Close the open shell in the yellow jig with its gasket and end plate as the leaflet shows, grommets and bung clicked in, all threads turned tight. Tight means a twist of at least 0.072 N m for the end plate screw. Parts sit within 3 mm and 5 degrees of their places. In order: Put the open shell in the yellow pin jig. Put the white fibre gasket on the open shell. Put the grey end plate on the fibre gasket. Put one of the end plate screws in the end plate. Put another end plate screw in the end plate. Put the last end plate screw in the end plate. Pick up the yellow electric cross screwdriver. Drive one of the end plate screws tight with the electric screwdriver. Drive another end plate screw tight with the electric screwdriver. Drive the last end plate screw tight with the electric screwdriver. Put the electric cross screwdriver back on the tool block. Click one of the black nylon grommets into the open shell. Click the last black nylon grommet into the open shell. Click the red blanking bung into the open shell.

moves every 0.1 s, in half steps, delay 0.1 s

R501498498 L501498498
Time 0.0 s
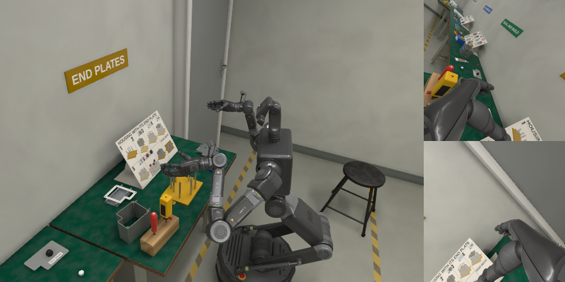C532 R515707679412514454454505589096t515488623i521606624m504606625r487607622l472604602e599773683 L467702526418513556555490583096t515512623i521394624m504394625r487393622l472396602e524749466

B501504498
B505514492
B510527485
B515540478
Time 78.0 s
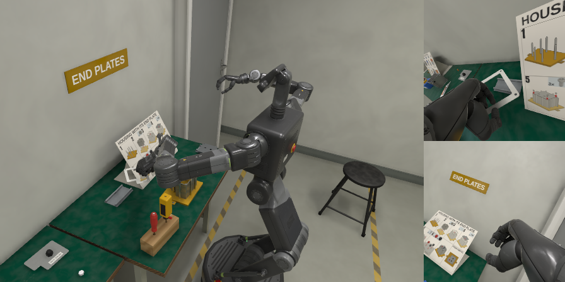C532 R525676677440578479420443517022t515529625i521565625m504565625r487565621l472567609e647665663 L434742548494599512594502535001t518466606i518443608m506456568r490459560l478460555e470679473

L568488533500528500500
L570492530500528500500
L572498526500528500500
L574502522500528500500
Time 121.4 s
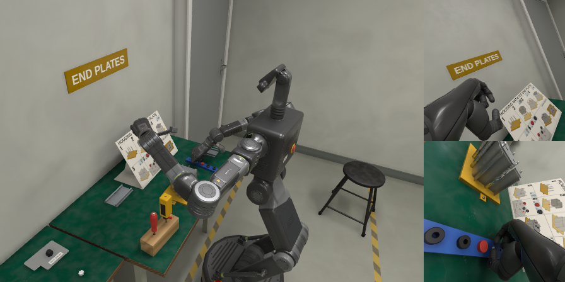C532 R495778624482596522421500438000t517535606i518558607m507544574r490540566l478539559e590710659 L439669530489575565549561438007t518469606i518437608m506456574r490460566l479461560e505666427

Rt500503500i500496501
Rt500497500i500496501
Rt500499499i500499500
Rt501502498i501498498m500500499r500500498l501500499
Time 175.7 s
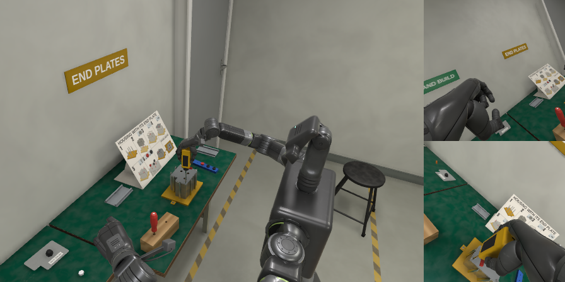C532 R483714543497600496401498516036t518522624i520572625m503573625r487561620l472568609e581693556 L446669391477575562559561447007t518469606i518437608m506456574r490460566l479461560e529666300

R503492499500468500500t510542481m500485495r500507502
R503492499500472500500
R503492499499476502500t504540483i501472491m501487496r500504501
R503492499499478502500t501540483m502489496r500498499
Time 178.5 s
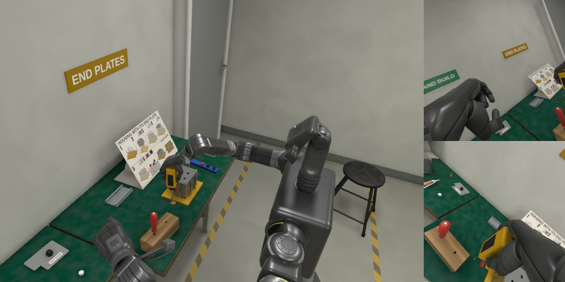C532 R468713499496600497405498530036t513522624i522572625m504573625r487565621l472568609e549697537 L446669390477575562559561447007t518469606i518437608m506456574r490460566l479461560e529666300

R482540440500528500500
R492534463500520500500
R497520483500512500500t503541483m501485495r501497499
R502508496
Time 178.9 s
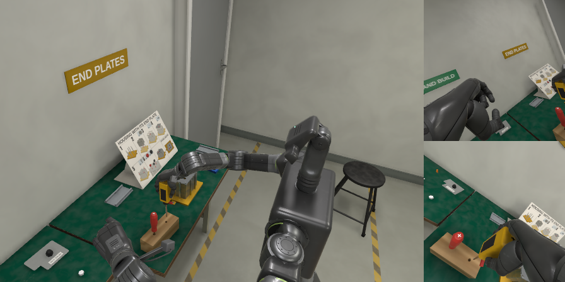C532 R465721488496600497411498545036t514522624i522572625m503573625r487564621l472568609e544701530 L446669390477575562559561447007t518469606i518437608m506456574r490460566l479461560e529666300

R502498501
Rt504541483i498475492r500495499
hold
hold
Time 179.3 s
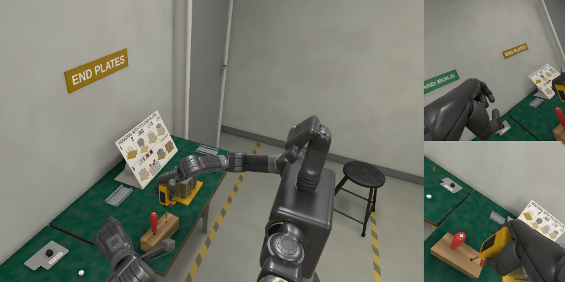C532 R465722488496600497412498547036t514522624i522572625m504573625r488564621l472568609e544701529 L446669390477575562559561447007t518469606i518437608m506456574r490460566l479461560e529666300

R504502502497500501500r501499499
R505508503496498503500
R505512503496498503500
R505510503t505541483r501495498
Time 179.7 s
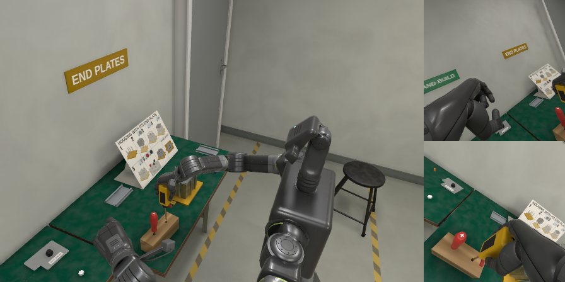C532 R465724488495600496411498546036t514522624i521572625m504573625r487565621l472568609e545703529 L446669390477575562559561447007t518469606i518437608m506456574r490460566l479461560e529666300

R504508502
R504506502
R502502501
hold
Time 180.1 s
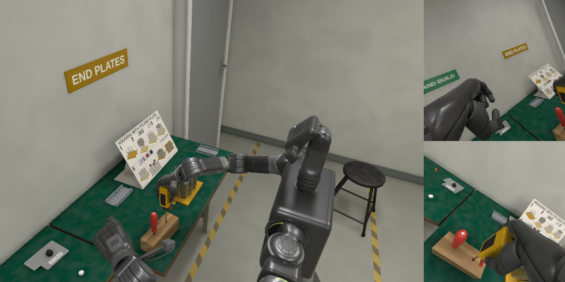C532 R465726488495600495411498546036t515522624i521572625m504573625r488564620l472568609e546704529 L446669390477575562559561447007t518469606i518437608m506456574r490460566l479461560e529666300

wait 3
R504496502
hold
hold
R504510502e505500504
R504526502
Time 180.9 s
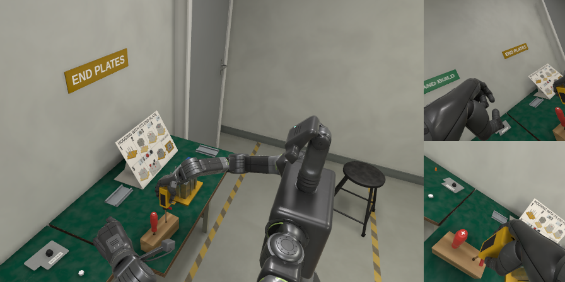C532 R465727488495600495411498546036t515522624i521572625m504573625r488564620l472568609e546704530 L446669390477575562559561447007t518469606i518437608m506456574r490460566l479461560e529666300

R504544502
R504550502
R504548502
R502538501
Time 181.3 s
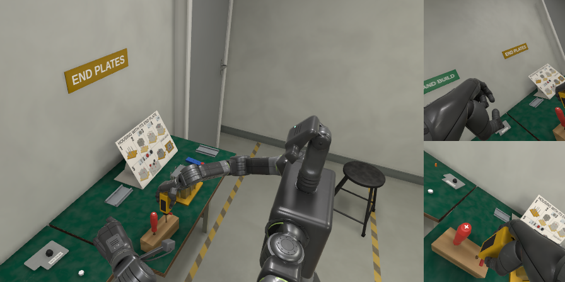C532 R465736488495600495411498546036t515522624i521572625m504573625r488563620l472568609e548707529 L446669390477575562559561447007t518469606i518437608m506456574r490460566l479461560e529666300

R502524501
R503514499
R504506502
hold
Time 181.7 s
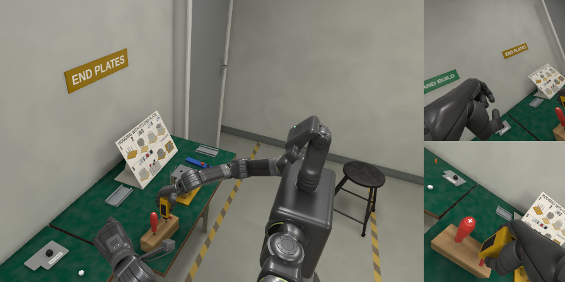C532 R465741488495600495411498546036t516522624i521572625m504573625r488563620l472568609e550710529 L446669390477575562559561447007t518469606i518437608m506456574r490460566l479461560e529666300

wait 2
R502498501t502532490i499480495m500489497r500497499
Rt500511498i500493499m500496499r500499500
Rt500499500i500501500m500501500r500501500l500501500
Rt500499500i500501500r500502500l500502500
Rt500499500i500502500m500502500r500502500l500503500
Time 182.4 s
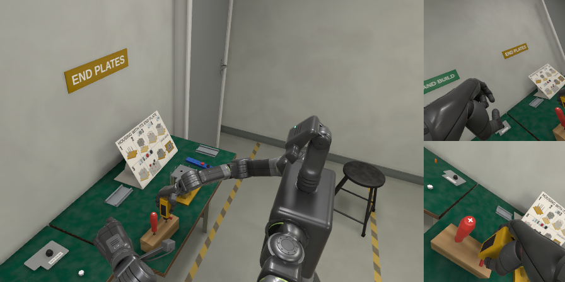C532 R465742488495600495411498546040t515520625i521574626m504574625r487564620l472569609e550710529 L446669390477575562559561447007t518469606i518437608m506456574r490460566l479461560e529666300

Rt500499500i500502500m500502500r500503500l500503500
Rt500494500i500505500m500505500r501507500l500507500
Rt500490500i500510500m500509500r501513501l500513500
Rt500493500i500507500m500507500r500514501
R502498501t500498500i500503500m500502500
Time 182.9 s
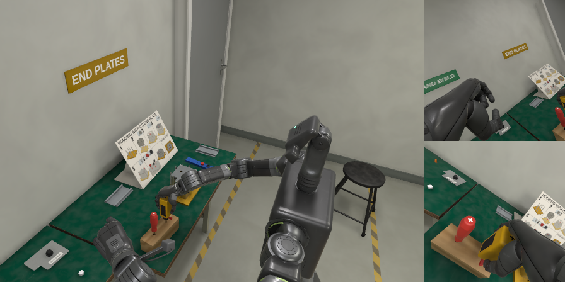C532 R465742488495600495411498546055t515512625i521582626m504582626r488575621l472581610e550710529 L446669390477575562559561447007t518469606i518437608m506456574r490460566l479461560e529666300

Ri500498500m500498500r500504500
hold
hold
R502482501
R502464501
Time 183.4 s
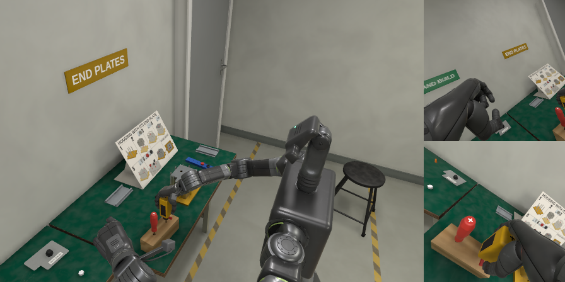C532 R465741488495600495411498546055t515512625i521582626m504582626r488582621l472584609e550710529 L446669390477575562559561447007t518469606i518437608m506456574r490460566l479461560e529666300

R502442501e484474506
R502430501e481468506
R504422502e478464505
R504426502e479466503
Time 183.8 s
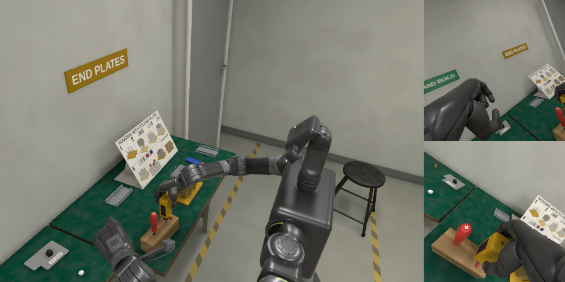C532 R465730488495600495411498546055t515512625i521581626m504582626r488582621l472584609e546704530 L446669390477575562559561447007t518469606i518437608m506456574r490460566l479461560e529666300

R502440501
R502454501
R502476501
hold
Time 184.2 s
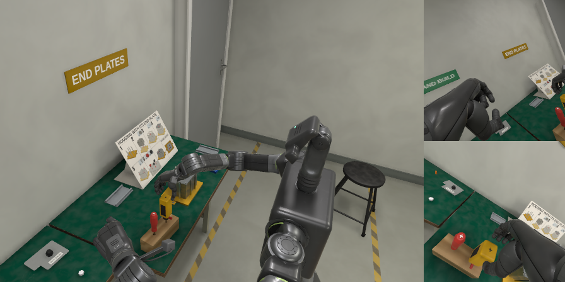C532 R465719488495600495411498546055t515512625i521581626m504582626r488582621l472584609e544700530 L446669390477575562559561447007t518469606i518437608m506456574r490460566l479461560e529666300

R501498503
hold
hold
hold
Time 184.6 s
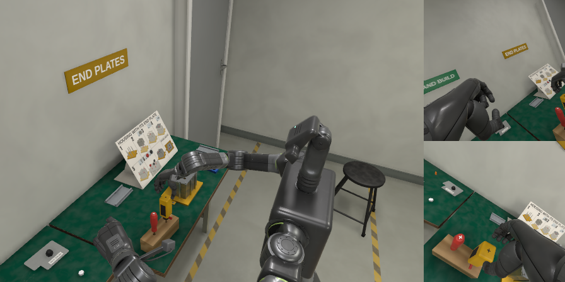C532 R465718488495600495411498546055t515512625i521581626m504582626r488582621l472584609e544700530 L446669390477575562559561447007t518469606i518437608m506456574r490460566l479461560e529666300

hold
R504498502t500498500i500503500m500495498r500499500
Rt500491501i498511501m500481489r500485495l501493500
Rt500482500i496519500m501468471r501468480l504474493
Rt500480498i495519497m502470458r502463458l507456471
Rt500486497m502485466r502476456l505466455
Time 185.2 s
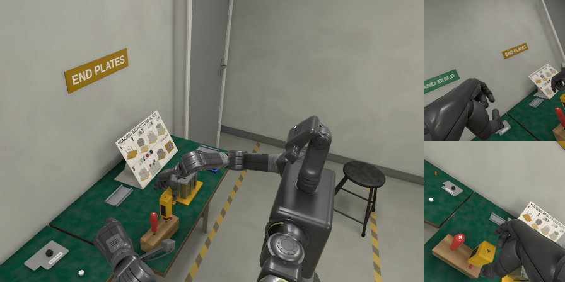C532 R465718488495600495411498546063t515498625i518598626m505553604r488555607l475563606e544700530 L446669390477575562559561447007t518469606i518437608m506456574r490460566l479461560e529666300

Rt500493498m501495481r501492469l501486463
Rm500499492l500500480
Rm500499496r500500495
Rl501500498
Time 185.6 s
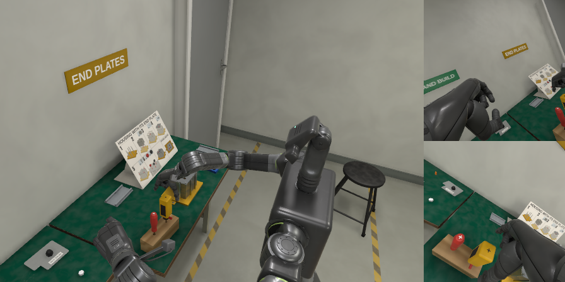C532 R465718488495600495411498546070t515488623i515601625m506544575r490540567l478539561e544700530 L446669390477575562559561447007t518469606i518437608m506456574r490460566l479461560e529666300

Rt500504501i499500500l501500499
R507500512500504500500t500512501i500494500
R516500528500506500500t500515501i500490500l500500499
R527502553500512500500t500514495i500490496
R538506577500516500500t500512488i500489489
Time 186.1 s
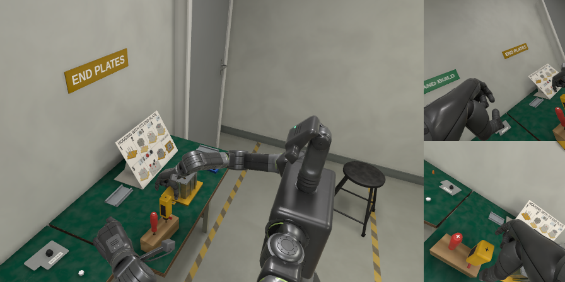C532 R467719491495600496413498549051t515501624i515592625m506543574r490540566l479539560e547700533 L446669390477575562559561447007t518469606i518437608m506456574r490460566l479461560e529666300

R548510594500518500500t501512484i501488483
R551516601501520498500t500510488i501489487e566502552
R550518602501522498500t501512493i501490493e568498548
R550522602501522498500t501510498i501490499e569496545
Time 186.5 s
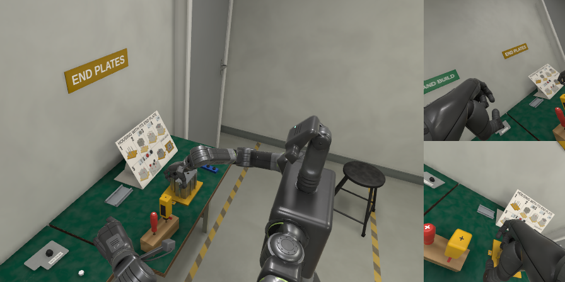C532 R476721510495600496420498560028t516517608i516576608m506543574r490540566l478539560e560701543 L446669390477575562559561447007t518469606i518437608m506456574r490460566l479461560e529666300

R549526600501522498500t501505499i501495500
R549530601501522498500t500501500i501496500
R549530600501520498500
R549530601501520498500t500501500i500499500
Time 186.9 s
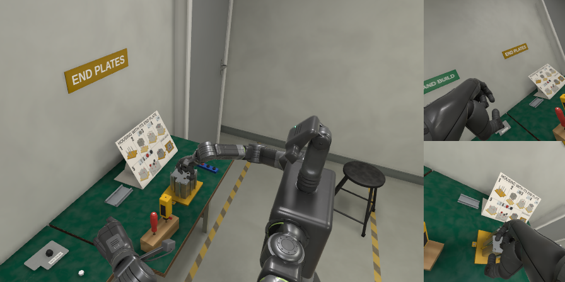C532 R485727530495600498430498571017t517524607i517568608m506543574r490540566l478539560e575701550 L446669390477575562559561447007t518469606i518437608m506456574r490460566l479461560e529666300

R549534600501522498500t500499499i500498499
R548536599501522498500t500504498i500494497m500500498r500501498l500500499
R548538599501522498500t500502500i499500500m500501500r500501500l501500500e560486518
R547538596501522498500t500501501m500500501e555484516
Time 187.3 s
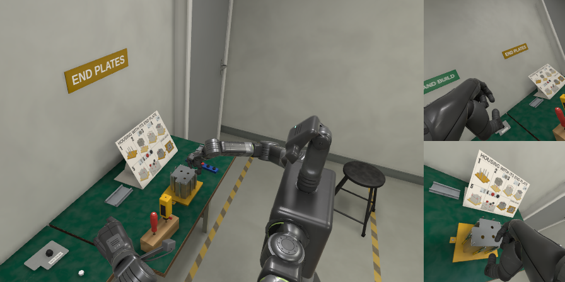C532 R494733548496600499440499580015t517525606i518565607m506543574r490540566l478539559e585700554 L446669390477575562559561447007t518469606i518437608m506456574r490460566l479461560e529666300

R547542596501522498500t500500501i499503501r500500501e550486511
R547542596501522498500i500501500
R545544595501522498500
R547546596501522498500
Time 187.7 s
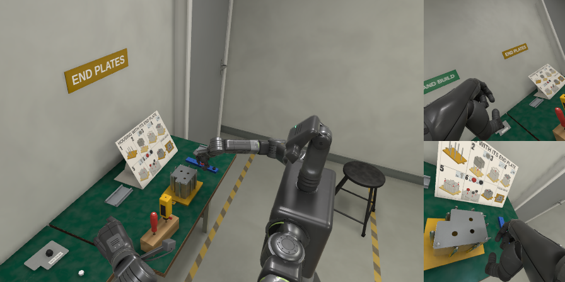C532 R504743570498600499455500589014t517526606i517567608m506543575r490540566l479539560e597697556 L446669390477575562559561447007t518469606i518437608m506456574r490460566l479461560e529666300

R546548593501522498500
R546550593501522498500
R542554592501520498500
R543556590501520498500
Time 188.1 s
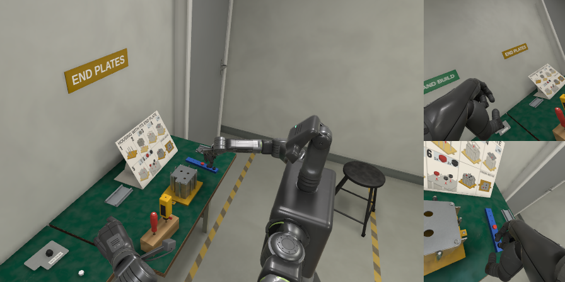C532 R512751587499600499467500594014t517526606i517567608m506543575r490540566l479539560e600697556 L446669390477575562559561447007t518469606i518437608m506456574r490460566l479461560e529666300

R539558584502520501500e495508497
R536560573502520501500
R527554558501518498500
R517540537501512498500
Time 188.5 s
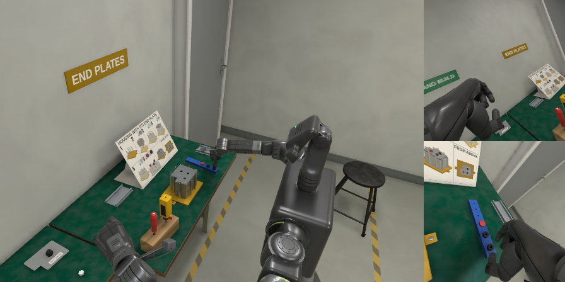C532 R521765606499600500482500598014t517526606i517567608m506543575r490540566l479539560e598700555 L446669390477575562559561447007t518469606i518437608m506456574r490460566l479461560e529666300

R508522520
R505506507502502501500
hold
hold
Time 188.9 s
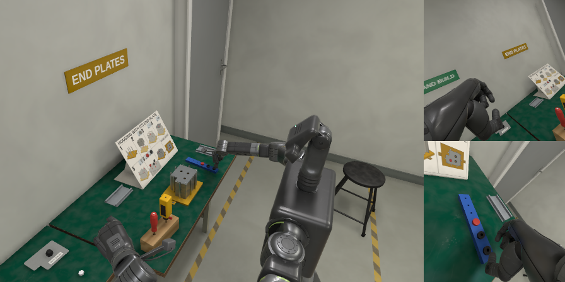C532 R522769610500600500486500599014t517526606i517567608m506543575r490540566l479539560e597701555 L446669391477575562559561447007t518469606i518437608m506456574r490460566l479461560e529666300

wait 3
R498500499
R496500498
hold
hold
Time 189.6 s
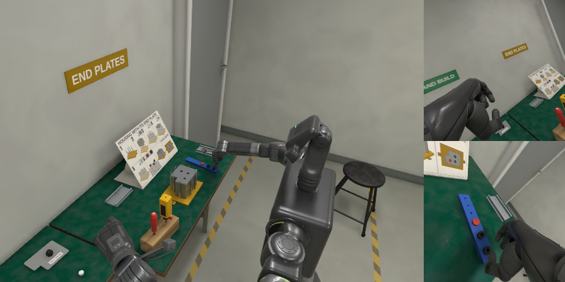C532 R522769609500600500486500599014t517526606i517567608m506543575r490540566l479539560e597702554 L446669390477575562559561447007t518469606i518437608m506456574r490460566l479461560e529666300

hold
R500510500
R502522501
R502530501
R500528500
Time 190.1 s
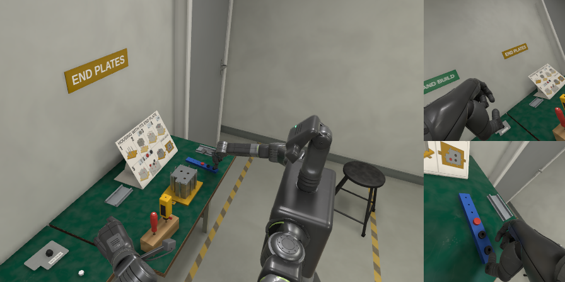C532 R522772609500600500486500599014t517526606i517567608m506543575r490540566l479539560e596703554 L446669390477575562559561447007t518469606i518437608m506456574r490460566l479461560e529666300

R500520500
R500514500
R500506500500500500500
hold
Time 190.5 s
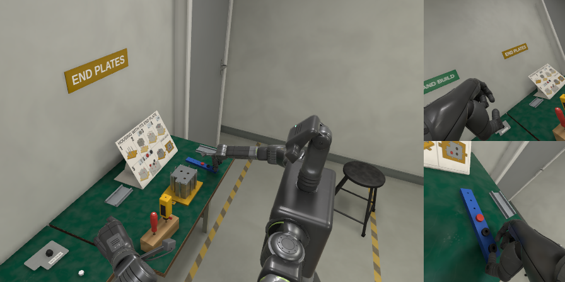C532 R522776610500600500486500599014t517526606i517567608m506543575r490540566l479539560e595705553 L446669390477575562559561447007t518469606i518437608m506456574r490460566l479461560e529666300

hold
Rt500503500i500497500
Rt500505500i500495500
hold
Ri501495500
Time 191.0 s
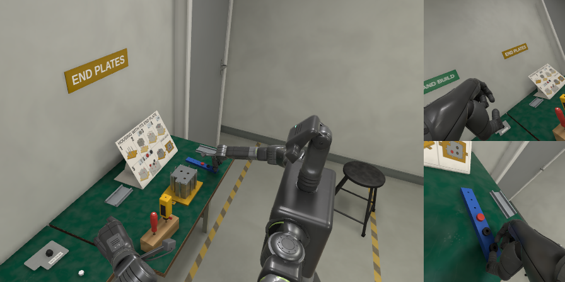C532 R522777609500600500486500599009t517530607i518564608m506543574r490540566l479539560e595705553 L446669390477575562559561447007t518469606i518437608m506456574r490460566l479461560e529666300

Ri501495500
Rt500498499i500499499
Rt501502498i500497498m500500498r500500498l500500499
Rt502506497i501495497m500500497r500500497l500500497
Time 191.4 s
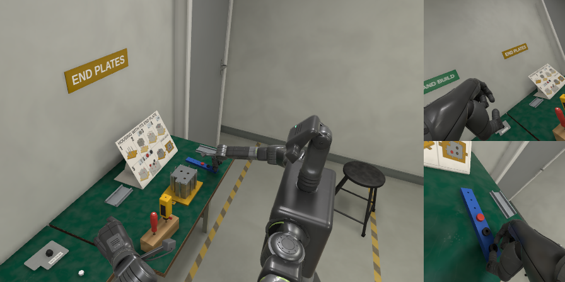C532 R522776609500600500486500599008t517530606i518561607m506543574r490540566l479539559e595705553 L446669390477575562559561447007t518469606i518437608m506456574r490460566l479461560e529666300

Rt501506497i501494497m500500497r500500497
Rt500507497i501492497m500500497r500500497l501500497
Rt500505498i501494498m500500497r500500497
Rt500503499i500496499m500500497r500500497l501501498
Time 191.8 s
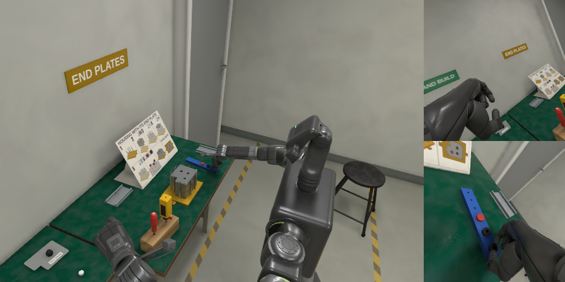C532 R522776609500600500486500599007t517531607i518561607m506543570r490540562l479539556e595705553 L446669390477575562559561447007t518469606i518437608m506456574r490460566l479461560e529666300

Ri501496499m500500497r500500497l500500498
Rm500500497l500501498
R502494501t501504497i501495498m500500497r500501498l500501498
R502482501t501505497i501494498m500500497r500501498
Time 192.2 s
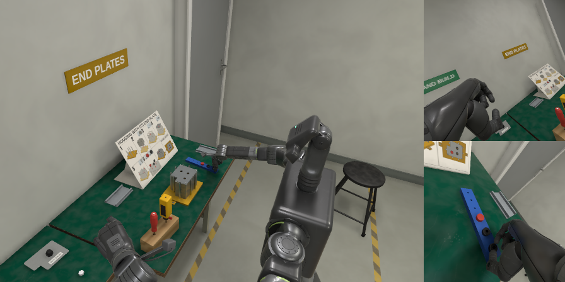C532 R522776609500600500486500599006t517531607i518561608m506543566r490540559l479540553e595705553 L446669390477575562559561447007t518469606i518437608m506456574r490460566l479461560e529666300

R498470499i501494497m500501498l500501498
R492462494500498500500m500501498r500501498
R481452484498494499500m500501499
R467440473498490499500
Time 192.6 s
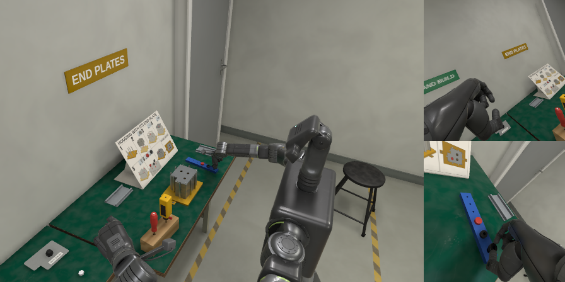C532 R521770609500600500485500599007t517531607i518561608m506544563r490541557l478541551e596703554 L446669390477575562559561447007t518469606i518437608m506456574r490460566l479461560e529666300

R453430459497486501500r499501499l500501500
R446424451497484501500
R444422446497482501500
R439424442497480501500e477482507
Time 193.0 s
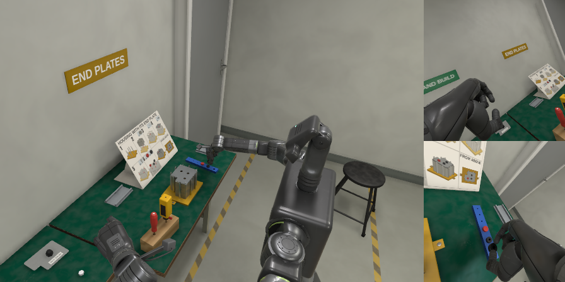C532 R510754599500600498474502597007t517531607i518561608m506545563r490542556l478542551e594699555 L446669390477575562559561447007t518469606i518437608m506456574r490460566l479461560e529666300

R438432436498478499500e471484504
R437442429500476500500i501493497r500501500
R434460421500474500500
R434482417500472500500
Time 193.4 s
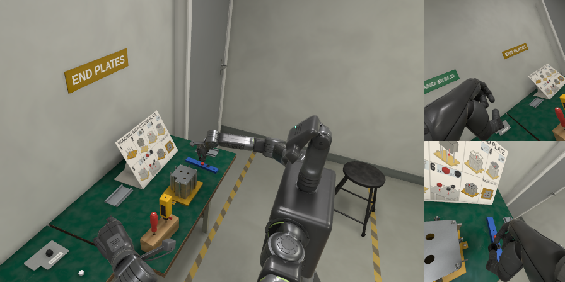C532 R499743587500600498460502592007t517531607i518561608m506545563r490543556l478542551e589697556 L446669390477575562559561447007t518469606i518437608m506456574r490460566l479461560e529666300

R439504415500470500500
R446522418502472501500
R458526431502476501500
R471524450502484501500
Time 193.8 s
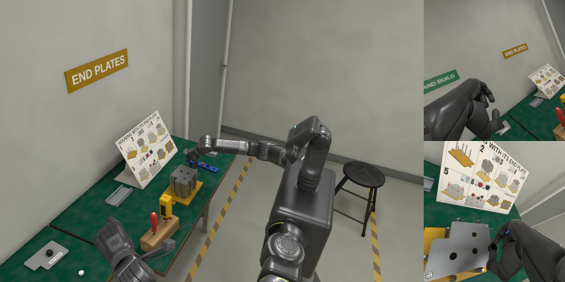C532 R486746568500600499442501581007t517531607i518561608m506545563r490543556l478542551e580702552 L446669390477575562559561447007t518469606i518437608m506456574r490460566l479461560e529666300

R486514473502490501500
hold
R501500498499500502500
hold
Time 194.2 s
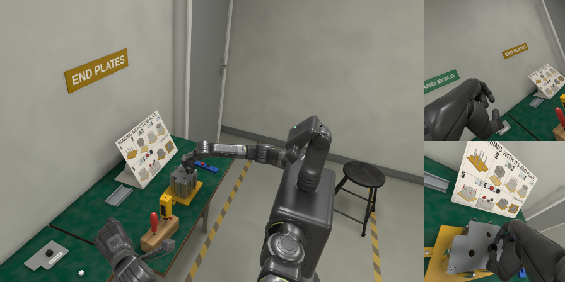C532 R484748565500600500438500579007t517531607i518561608m506545563r490543556l478542551e579703551 L446669390477575562559561447007t518469606i518437608m506456574r490460566l479461560e529666300

hold
R504500502
R505502504
R505504504
R503504504
